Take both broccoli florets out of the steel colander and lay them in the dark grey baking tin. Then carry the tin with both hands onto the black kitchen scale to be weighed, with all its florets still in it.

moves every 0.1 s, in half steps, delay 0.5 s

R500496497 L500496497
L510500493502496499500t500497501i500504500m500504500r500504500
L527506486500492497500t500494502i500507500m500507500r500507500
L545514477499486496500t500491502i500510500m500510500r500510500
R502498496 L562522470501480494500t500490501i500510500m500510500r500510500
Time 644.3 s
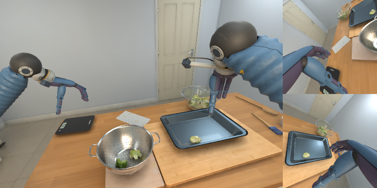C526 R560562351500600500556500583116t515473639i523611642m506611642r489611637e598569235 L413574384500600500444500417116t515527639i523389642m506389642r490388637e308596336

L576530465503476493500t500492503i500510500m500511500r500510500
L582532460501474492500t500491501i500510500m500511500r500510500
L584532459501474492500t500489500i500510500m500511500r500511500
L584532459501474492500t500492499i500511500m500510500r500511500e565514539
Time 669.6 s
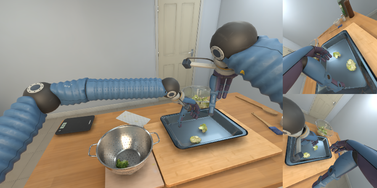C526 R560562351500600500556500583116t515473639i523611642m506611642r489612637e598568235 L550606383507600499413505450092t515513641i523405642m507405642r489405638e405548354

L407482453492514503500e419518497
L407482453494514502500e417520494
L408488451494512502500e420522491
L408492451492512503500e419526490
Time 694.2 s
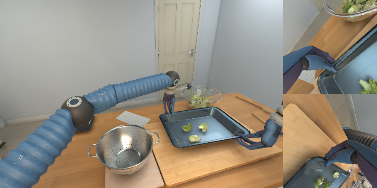C526 R609617364458562567477564426000t508537643i524543643m506555643r490561638e604583231 L540618418506591458513458410000t514469645i524455643m509455642r489451637e433563352

R466436473500502500500t513541488i490474483m499482491r500492497 L474436481e490482497
R465430486 L469426488e491476494
R462424495 L464426494e488476494
R456428500497502500500 L457428499e488478497
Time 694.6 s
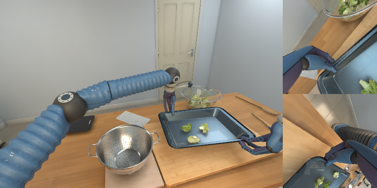C526 R603611353462561569472564428000t507539644i524544643m506555644r490561638e611581216 L539612412503591458507458409000t514469645i524455643m509455642r489451637e428558353

R433444506498504501500t515540489m500482490r500494498 L441446510498504501500e471488501
R408470512500506500500 L420468523498506501500e455502510
R394486520500508500500 L410486533498508501500e444508511
R388492522500510500500 L406492538500510500500e446510514
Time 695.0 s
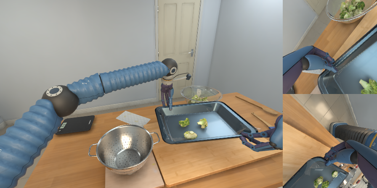C526 R596598348463561570470564429000t506539643i524543643m505556644r490560637e613576210 L533599408502591459505459409000t514469645i524455643m509455643r489450638e422551352

R389492521500510500500i490474483r500495499 L408494537500510500500e445514513
R388494519500508500500 L410496535498508501500e450514509
R390496518501508502500 L410496535498508501500e451514508
R391496519503510500500t516540490i490473482m498481489 L410494535500508500500e451514508
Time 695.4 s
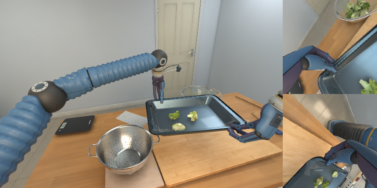C526 R581589350465561571469563429000t507539642i525543643m507555644r490560637e611571212 L520590412501591458503458409000t514469645i524455643m509454643r489450638e411547353

R391494519502510499500 L411494534500508500500e452516505
R391494519500508500500 L411494534498510501500e458516503
R391494519501508502500 L411494534498510501500e460516502
R392496518501510502500 L413494533500508500500e460516502
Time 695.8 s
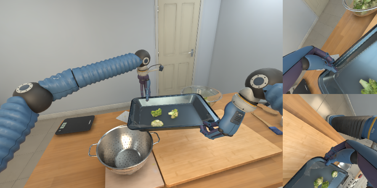C526 R557589355469562572464563431000t507539642i524543643m507555644r490560637e608568218 L500590421499591458497458409000t514469645i524455643m509454643r489450638e396548355

R392496518501510502500 L413494530501508502500e462518502
R392494518502510499500 L413492530501508502500e467514502
R394494520502510499500 L415492532498508501500e474514501
R394494520501508502500 L415494532498510501500e477516502
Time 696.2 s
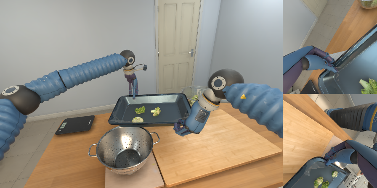C526 R534588360474562574461563433000t507539643i524543643m505556644r489560637e602565227 L480590429496591458491458410000t514469645i524455643m509454643r489450638e382550356

R394496520501508502500 L415494532501510502500e473516500
R394496520501510502500 L415494532501508502500e474516499
R392494518503510500500t517541490i490472481 L413492530500508500500e478516501
R392494518502510499500 L415494529500508500500e484512502
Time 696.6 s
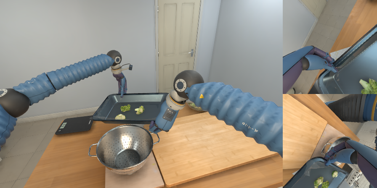C526 R510589365479562576457563436000t507539643i524543643m505556644r489560637e594560238 L461590437494591458486458410000t514469645i524455643m509454643r489450638e370552355

R394494520500510500500 L416494531501508502500
R391494519501510502500 L416494531500508503500
R394498520501510502500 L416496531498508501500
R394502520500508500500 L418500530500510500500e494514502
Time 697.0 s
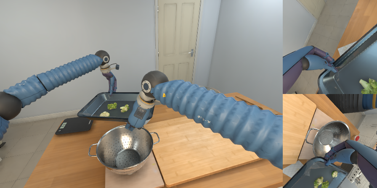C526 R487589370483562577453563439000t507539643i524543643m505556644r489560637e582555250 L442590446492591459480458411000t514469645i524455643m509454643r489450638e362554355

R394510520500508500500 L418506527501510502500e494514502
R395516519502510499500 L418512527501508502500e496520505
R398526519502510499500 L421526527500508500500e500524507
R400532518500510500500 L425532527500508500500
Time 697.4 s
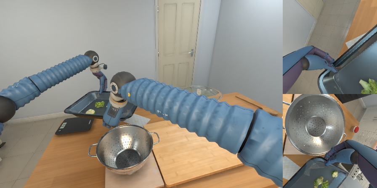C526 R463589375488561578449563442000t507539643i524543643m505556644r489560637e567550261 L423590453489591459476458413000t514469645i524455643m509454643r489450638e356557354

R405546519500510500500t518541488i490471480m501480488r500496499e402514546 L427542525501508502500
R407548518500508500500e402514541 L432546525501508502500
R410550515500508500500e406528541 L435550522501508502500
R416554514500508500500e415562546 L438554520501508502500
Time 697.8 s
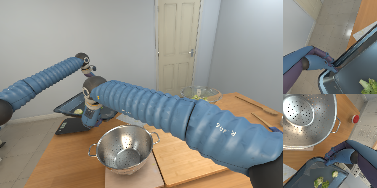C526 R441592381492561579446564445000t507539643i524543643m505556644r489560637e549547271 L405594461487591460470458414000t514469645i524455643m509454643r489450638e351560353

R434556511500508500500e430568540 L450554516501506502500
R455554506e447552529 L465554510500506500500
R478542501503504500500e471550521 L482542503
R492528496e485560521 L495528496
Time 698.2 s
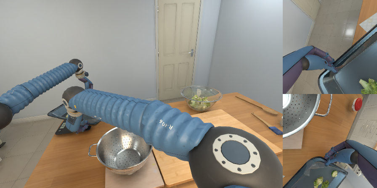C526 R420603385497562579443563448000t508539643i524543643m509555643r489561637e530547280 L389604467485591461465458416000t514469645i524455643m510454643r489450638e348564354

R501514494 L501514494
R502500496
Rt518541489i490471479
hold
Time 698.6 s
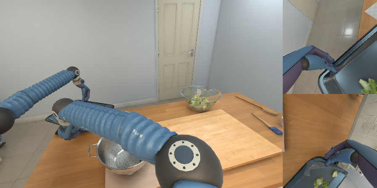C526 R407616389500562579441563450000t509539642i524543643m510555643r489561637e517557287 L379617472483591461461458418000t514469645i524455643m509454643r489450638e347571355

L499494496
hold
hold
R506494495
